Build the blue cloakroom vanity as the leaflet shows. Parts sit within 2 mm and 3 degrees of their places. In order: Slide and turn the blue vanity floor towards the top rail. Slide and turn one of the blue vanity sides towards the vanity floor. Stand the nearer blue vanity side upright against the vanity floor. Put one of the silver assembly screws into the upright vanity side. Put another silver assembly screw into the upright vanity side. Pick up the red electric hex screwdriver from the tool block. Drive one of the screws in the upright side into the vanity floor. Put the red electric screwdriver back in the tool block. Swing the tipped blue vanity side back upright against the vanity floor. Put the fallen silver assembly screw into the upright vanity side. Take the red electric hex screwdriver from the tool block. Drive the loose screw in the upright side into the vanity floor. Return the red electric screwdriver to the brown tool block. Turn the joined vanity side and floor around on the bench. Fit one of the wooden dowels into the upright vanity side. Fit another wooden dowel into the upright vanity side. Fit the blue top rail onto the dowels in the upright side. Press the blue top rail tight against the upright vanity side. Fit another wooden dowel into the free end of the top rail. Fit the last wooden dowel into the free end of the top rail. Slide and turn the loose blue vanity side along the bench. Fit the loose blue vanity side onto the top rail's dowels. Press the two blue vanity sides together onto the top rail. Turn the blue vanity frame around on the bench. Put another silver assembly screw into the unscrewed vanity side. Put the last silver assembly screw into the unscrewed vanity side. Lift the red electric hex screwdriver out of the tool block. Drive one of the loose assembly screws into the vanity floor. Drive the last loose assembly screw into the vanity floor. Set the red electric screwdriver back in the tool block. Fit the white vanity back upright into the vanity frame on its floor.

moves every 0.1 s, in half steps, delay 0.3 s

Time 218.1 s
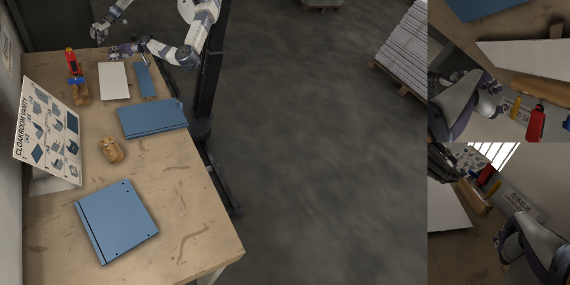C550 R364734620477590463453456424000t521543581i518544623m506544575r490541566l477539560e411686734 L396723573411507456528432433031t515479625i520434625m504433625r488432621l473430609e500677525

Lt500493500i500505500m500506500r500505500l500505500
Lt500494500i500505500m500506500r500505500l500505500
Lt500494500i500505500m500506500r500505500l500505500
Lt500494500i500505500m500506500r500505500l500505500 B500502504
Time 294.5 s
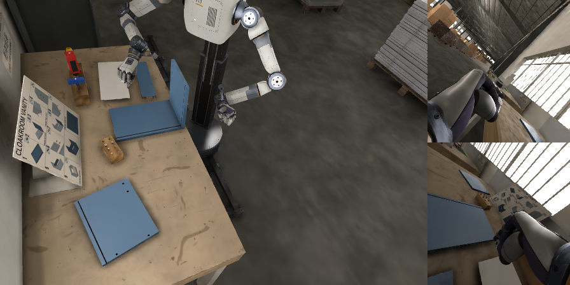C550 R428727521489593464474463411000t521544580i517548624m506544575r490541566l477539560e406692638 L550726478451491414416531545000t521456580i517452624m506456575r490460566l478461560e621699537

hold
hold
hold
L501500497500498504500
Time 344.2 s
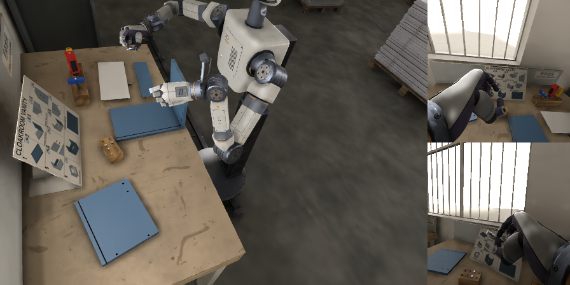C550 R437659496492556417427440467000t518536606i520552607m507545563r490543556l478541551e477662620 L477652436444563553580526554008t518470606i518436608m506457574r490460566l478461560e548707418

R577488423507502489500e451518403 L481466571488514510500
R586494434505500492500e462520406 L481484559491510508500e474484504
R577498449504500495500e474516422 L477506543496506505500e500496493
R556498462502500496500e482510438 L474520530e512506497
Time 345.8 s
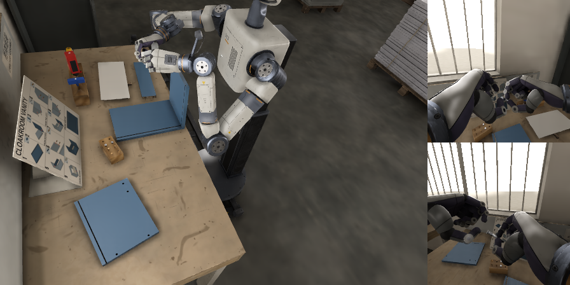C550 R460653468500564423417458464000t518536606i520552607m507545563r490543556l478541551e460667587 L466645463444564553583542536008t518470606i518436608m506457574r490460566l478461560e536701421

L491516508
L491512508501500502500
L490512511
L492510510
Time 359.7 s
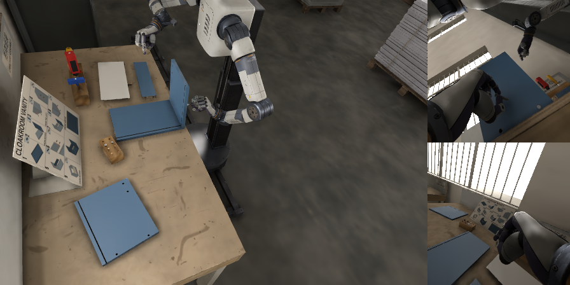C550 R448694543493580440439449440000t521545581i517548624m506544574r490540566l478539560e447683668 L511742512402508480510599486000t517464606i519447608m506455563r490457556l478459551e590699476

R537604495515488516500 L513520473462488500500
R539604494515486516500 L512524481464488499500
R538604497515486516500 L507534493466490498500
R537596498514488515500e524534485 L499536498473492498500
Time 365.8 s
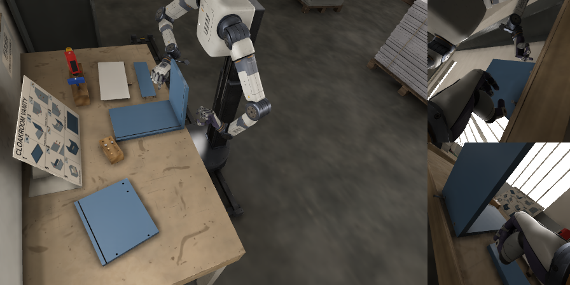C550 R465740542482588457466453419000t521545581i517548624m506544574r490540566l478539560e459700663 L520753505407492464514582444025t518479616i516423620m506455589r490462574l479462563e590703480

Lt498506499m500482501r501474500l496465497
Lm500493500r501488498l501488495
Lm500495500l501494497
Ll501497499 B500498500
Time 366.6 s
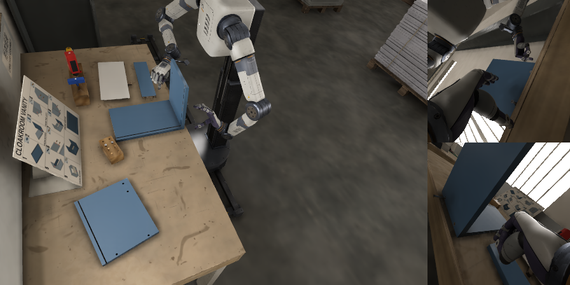C550 R465740542482588457466453419000t521545581i517548624m506544574r490540566l478539560e458700664 L520754505407492464514582444096t515512623i521394624m504394626r487393622l472397603e590703481

B501455502
B501447503
B502441503
B502436503
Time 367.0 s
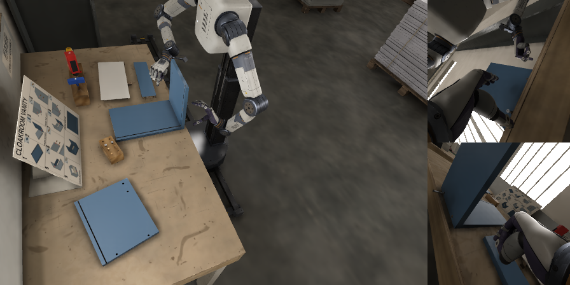C550 R460740553482588457466453418000t521545581i517548624m506544574r490540566l478539560e452700676 L515754516407492464515582444096t515512623i521394624m504394626r487393621l472397603e584703495

B501433503
B501430504
B502428504
B502429504
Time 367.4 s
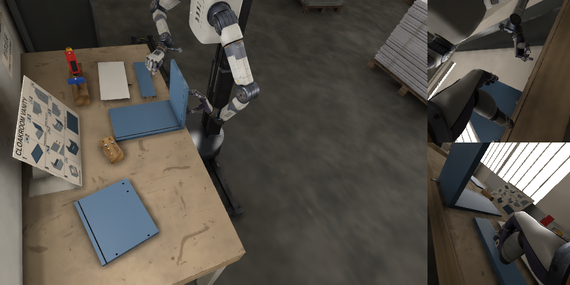C550 R450740576483588456467453418000t521545581i517548624m506544574r490540566l478539560e441700700 L506753539407492463515582444096t515512623i521394624m504394626r487393621l472397603e575703519

B500431504
L500500500 B500434503
B501438503
B501445503
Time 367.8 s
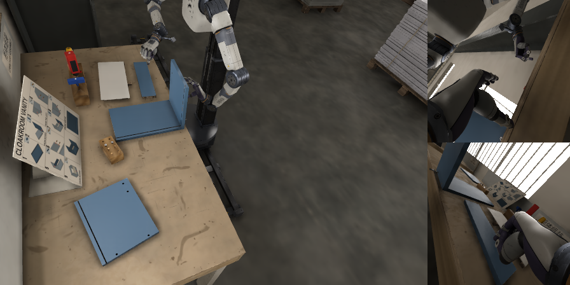C550 R439740602483588456468453418000t521545581i517548624m506544574r490540566l478539560e428700726 L495753566408492462516582444096t515512623i521394624m504394626r487393621l472397603e564703547

B500451503
B499459502
B500468502
B501477501
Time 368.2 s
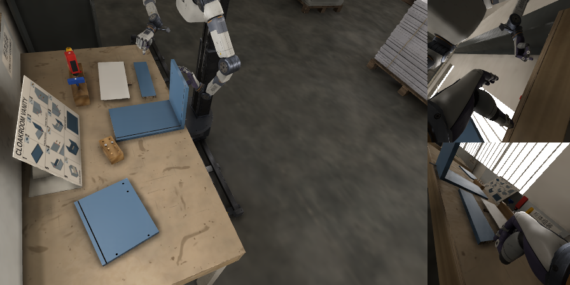C550 R429740625484588456469453418000t521545581i517548624m506544574r490540566l478539560e418700747 L485753590408492461516581444096t515512623i521394624m504394626r487393621l472397603e556703570

B500486501
hold
hold
hold
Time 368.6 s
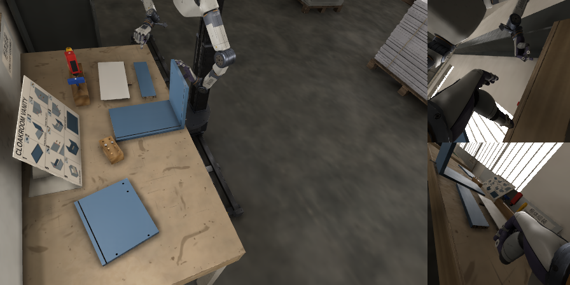C550 R424740636484588456469453417000t521545581i517548624m506544574r490540566l478539560e413700757 L481753601408492461517581444096t515512623i521394624m504394626r487393621l472397603e552703579

hold
hold
hold
hold
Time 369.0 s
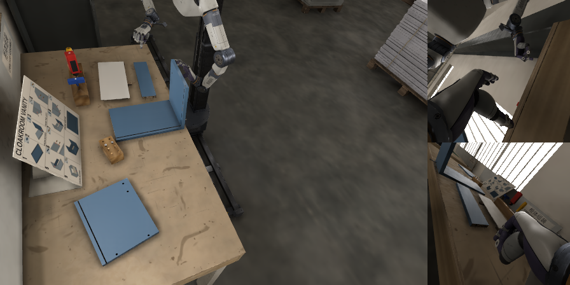C550 R425740636484588456469453417000t521545581i517548624m506544574r490540566l478539560e413700757 L481754601409492460517582445096t515512623i521394624m504394626r487393621l472397603e552703579

hold
hold
hold
hold
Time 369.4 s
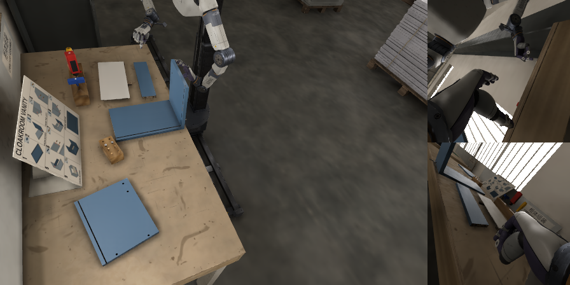C550 R424740636484588456469453417000t521545581i517548624m506544574r490540566l478539560e413700757 L481753601408492461517582445096t515512623i521394624m504394626r487393621l472397603e552703580

L485488491497498499500t500486502i500509501m500509500r500510500l500508504
L466476476495496496500t500483502i500512501m500512500r500512500l500510505
L442458461491494494500i500513501m500511500r500512500l500509504
L427448452487492491500t500498500i500504500m500504500r500505500
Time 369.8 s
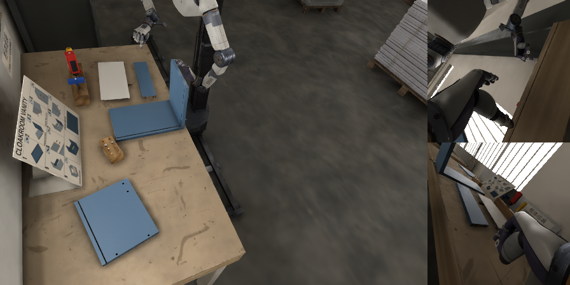C550 R424740636484588456469453417000t521545581i517548624m506544574r490540566l478539560e413700757 L481753601409492460517581445096t515512623i521395624m504394626r487394622l472398603e552702579

L416442446486492490500t500499500i500504500m500505500r500505500
L414442446489492486500t500502500i500498500m500500499
L413446449488490481500t500496500i500501500m500501500
L410448448489490479500t500499500i500502500m500503500
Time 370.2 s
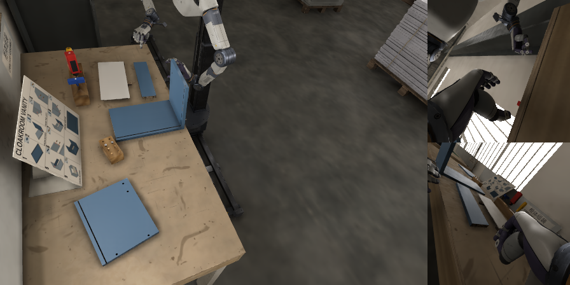C550 R424740636484588456469453417000t521545581i517548624m506544574r490540566l478539560e413700757 L468745593410493456523577440075t515497625i521408626m504406626r487407622l472408608e551695569

L407452450491490475500i500501500m500502500
L404454450493490471500t500495500i500503500m500503500
L402458451493490467500t500501500i501500500m500501500
L400462450492490465500t500496500i500503500m500502500
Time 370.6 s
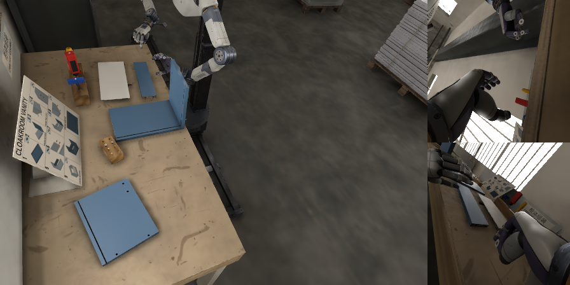C550 R424740636484588456469453417000t521545581i517548624m506544574r490540566l478539560e413700757 L450734582413501451537568436071t515496625i521410626m504409625r487410622l472408608e548687560

L399466453492492465500t500501500i500499500m500501500
L396470452491494463500t500495500i500502500m500502500
L395474453489498464500t500503499i500499500m500499500
L395478453487500465500m500499500
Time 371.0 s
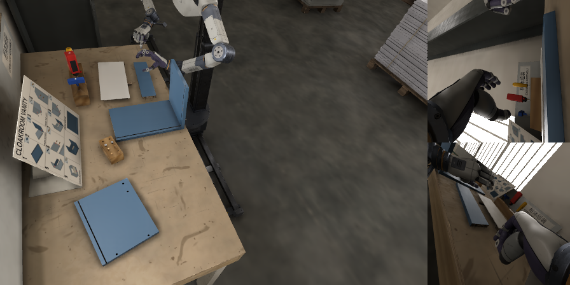C550 R424740636484588456469453417000t521545581i517548624m506544574r490540566l478539560e413700757 L431727572419518444555554436067t515493625i521412626m504411625r487410622l472408608e544681555

L395482453483502470500
L395484453479506475500
L395488450477508482500
L397490449473510487500
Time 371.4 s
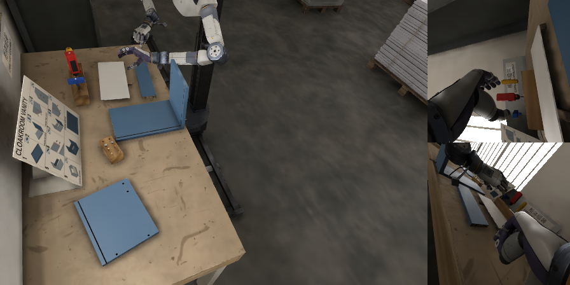C550 R424740636484588456469453417000t521545581i517548624m506544574r490540566l478539560e413700757 L410722563426532441567533434069t515495624i521411626m504411625r487410622l472408608e534684552

L403494452469510492500
L409494454466512498500
L414494455464514504500
L420494456464514506500
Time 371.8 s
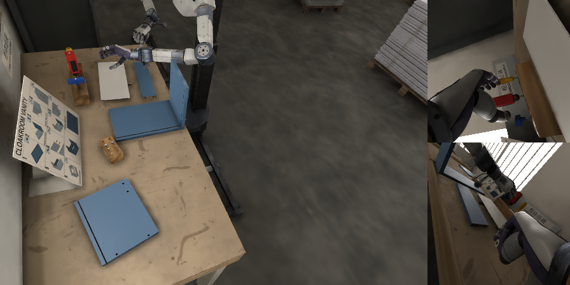C550 R424740636484588456469453417000t521545581i517548624m506544574r490540566l478539560e413700757 L389720554426529439566512426070t515496624i521411626m504411625r487410622l472408608e515684549

L439500463470510505500
L458504475479506504500e459564559
L479502485e477538538
Le489516516
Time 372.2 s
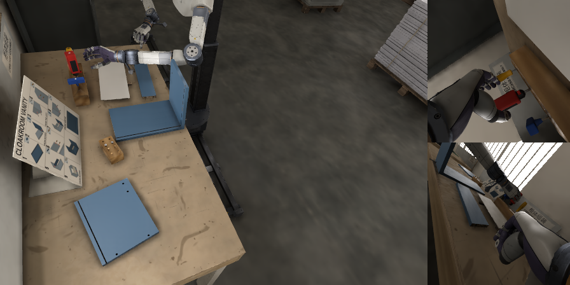C550 R424740636484588456469453417000t521545581i517548624m506544574r490540566l478539560e413700757 L371718545420512441559495419070t515496624i521411626m504411625r487410622l472408608e503695557

hold
L501500502500500500500
hold
L489500493
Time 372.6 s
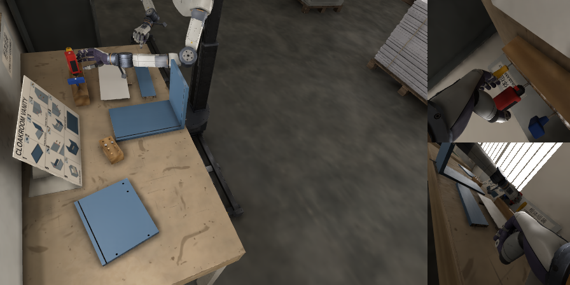C550 R424740636484588456469453417000t521545581i517548624m506544574r490540566l478539560e413700757 L367718542419507442557490419070t515496624i521411626m504411625r487410622l472408608e500700562

L472498478
L457498470
L452500466
L456502468
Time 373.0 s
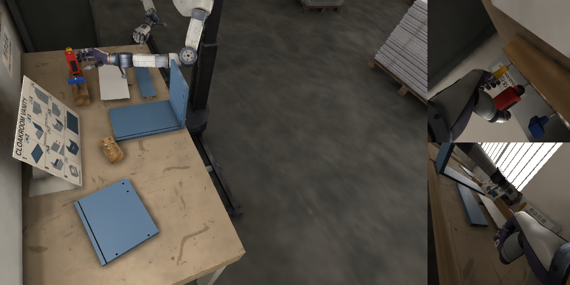C550 R424740636484588456469453417000t521545581i517548624m506544574r490540566l478539560e413700757 L366718541419507442557490419070t515496624i521411626m504411625r487410622l472408608e497701563

L459500469
L462498470
L460498471
L469500477
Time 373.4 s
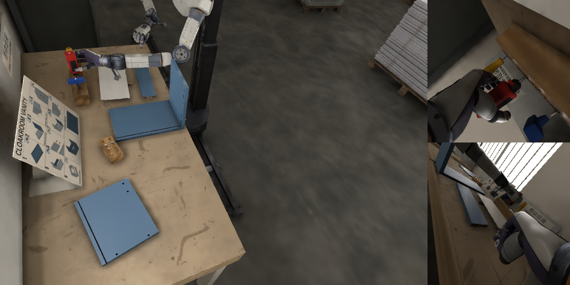C550 R424740636484588456469453417000t521545581i517548624m506544574r490540566l478539560e413700757 L357718535419507442557490419070t515496624i521411626m504411625r487410622l472408608e486701568

L484500489
hold
hold
hold
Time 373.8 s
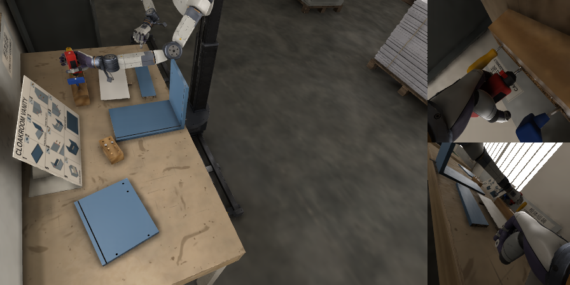C550 R424740636484588456469453417000t521545581i517548624m506544574r490540566l478539560e413700757 L350718530419507442557490418070t515496624i521411626m504411625r487410622l472408608e476698570

L500502500
Lt500494500i500503500m500505500r500505500l500507501
hold
Lt500494500i500504500m500505500r500505500l500506500
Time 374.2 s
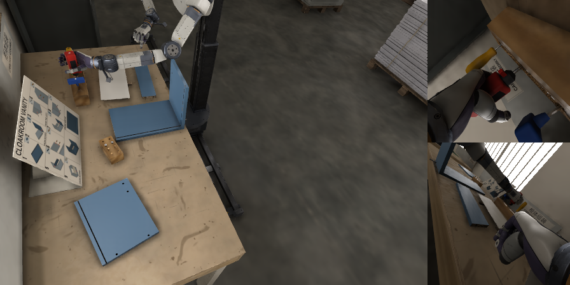C550 R424740636484588456469453417000t521545581i517548624m506544574r490540566l478539560e413700757 L350718530419507442557490419070t515496624i521411626m504411625r487410622l472408608e477698570

Lt500495500i500503500m500505500r500505500l500504500
Lt500495500i500504500m500505500r500505500l500505500
Lt500495500i500504500m500505500r500505500l500505500
Lt500496500i500504500m500505500r500505500l500505500
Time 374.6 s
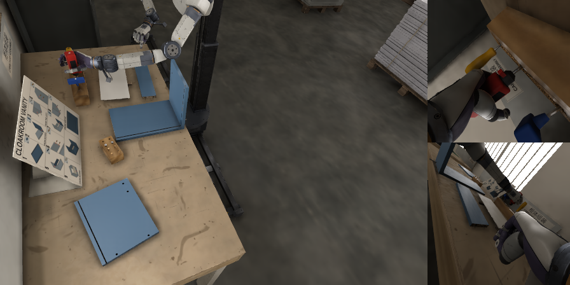C550 R424740636484588456469453417000t521545581i517548624m506544574r490540566l478539560e413700757 L350718530419507442557490419059t515490624i521415626m504416625r487415622l473416609e476698570

Lt500496500i500504500m500505500r500505500l500505500
Lt500496500i500505500m500505500r500505500l500505500
Lt500496500i500505500m500505500r500505500l500505500
Lt500497500i500506500m500505500r500505500l500505500
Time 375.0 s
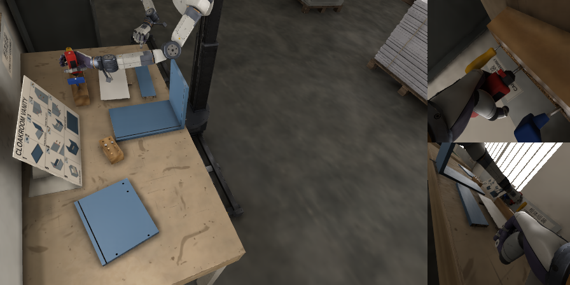C550 R424740636484588456469453417000t521545581i517548624m506544574r490540566l478539560e413700757 L350718530419507442557490419048t515484624i521419626m504423625r487422622l472423609e477698570

Lt500496500i500506500m500505500r500505500l500505500
Li500506500m500505500r500505500l500505500
Lt500496500i500506500m500505500r500505500l500505500
Lt500496500i500506500m500505500r500505500l500505500
